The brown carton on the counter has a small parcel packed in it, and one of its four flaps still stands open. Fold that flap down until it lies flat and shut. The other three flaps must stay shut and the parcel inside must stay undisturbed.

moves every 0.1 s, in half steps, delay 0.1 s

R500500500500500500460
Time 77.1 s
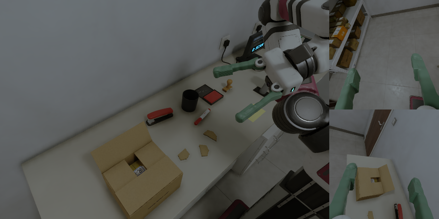C546 R534569326412544485472476593100e579549393 L628589200462563433416506554100e705551218

R480502493498502494460
R449508482495504482460
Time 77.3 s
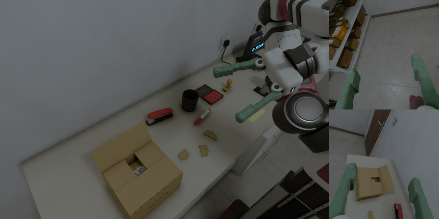C546 R533569326412545485472476593100e579549393 L628589200462563433416506554100e705551218

R422518474494506473500
R406524475492506471500
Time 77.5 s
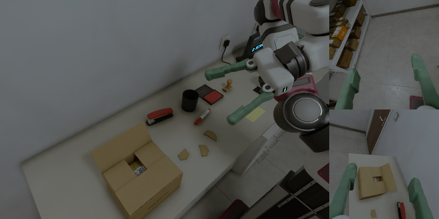C546 R527570323416552486472481594099e574548391 L629588201462563433416506554100e705551218

R403530479490506473460
R405536487490506475460
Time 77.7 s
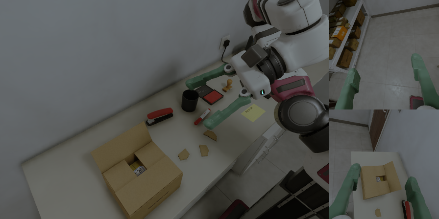C546 R516573320422561486473487595084e566547388 L628589200462563433416506554100e705551217

R410538495490506477460
R414542502488506477460
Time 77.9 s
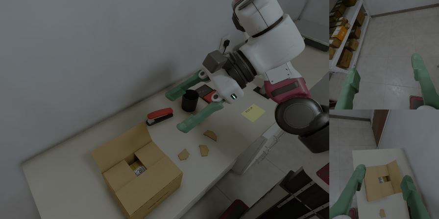C546 R506577319428568486474493596066e559549385 L628589200462563433416506554100e705551218

R415546508486506479460
R415552512485506481460
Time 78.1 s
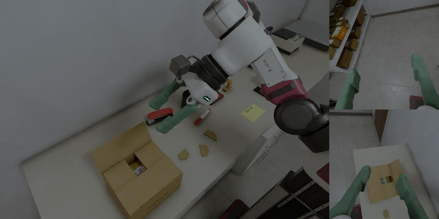C546 R496582320434573484476500597048e553552384 L628589200462563433416506554100e705551218

R416556518485506483460
R422560524483506485465
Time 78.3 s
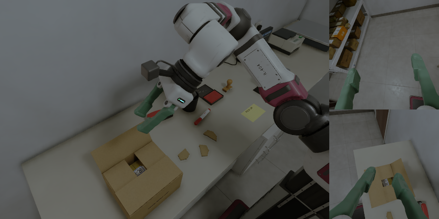C546 R487588321439577481478507597030e549556383 L628589200462563433416506554100e705551218

R428560531481506485500e469554506
R433562537483506487500e479546507
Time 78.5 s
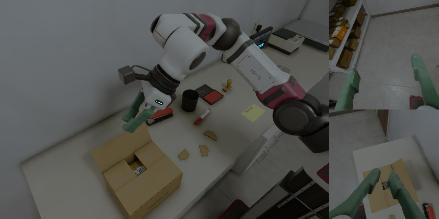C546 R479595324444579477481515597012e544563384 L628589200462563433416506554100e705551218

R441566542483506489500e487540507
R447568544481506489500e497534508
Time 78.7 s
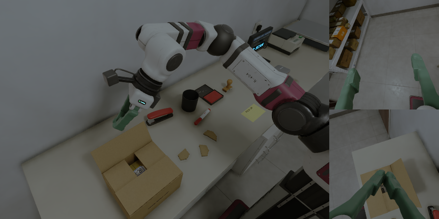C546 R472602329448581473484522596000e542568384 L628589200462563433416506554100e705551218

R454570553481508491500e501520508
R460570557480508493500e499534512
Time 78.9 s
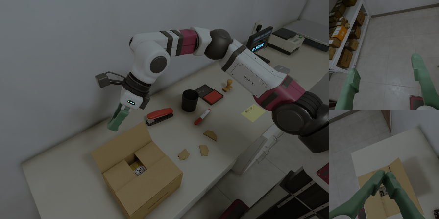C546 R466609334451581468488530595000e542572385 L628588200462563433416506554100e705551218

R465570562480508495500
R473572562478508496500
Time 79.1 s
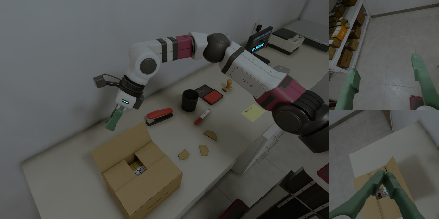C546 R462617340452580464491537593000e542575387 L628589200462563433416506554100e705551218

R481572565480510497500
R487570565480510497500
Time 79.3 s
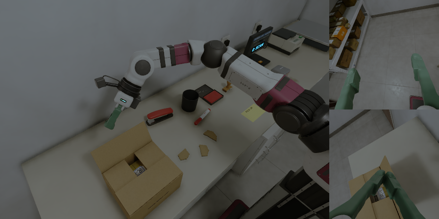C546 R460625348452578459495545589000e542582389 L628589200462563433416506554100e705551217

R496562558482510499500
R500552548486508499500
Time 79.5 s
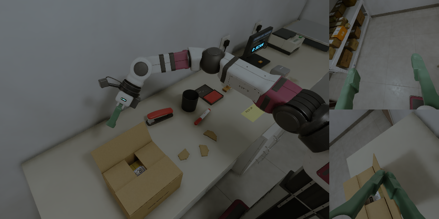C546 R459633355452575454499552586000e543589391 L628589200462563433416506554100e705551218

R502534532492506499500
hold
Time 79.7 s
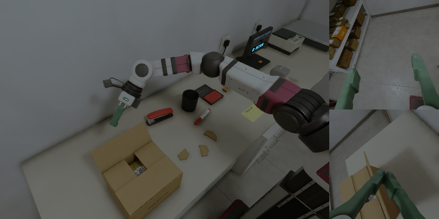C546 R459638360451573452501556583000e545594393 L628588200462563433416506554100e705551218

R500502502
hold
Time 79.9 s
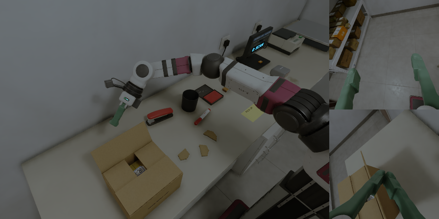C546 R459639361450572452502556583000e545596393 L628588201462563433416506554100e705551218

hold
hold
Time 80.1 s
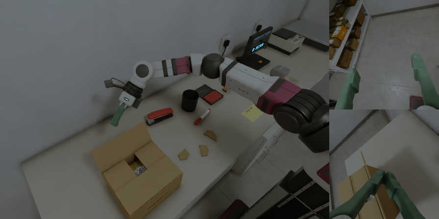C546 R459639361450573452502556583000e545596393 L628589200462563433416506554100e705551218

R490524497498498498500
R481552491496496496500
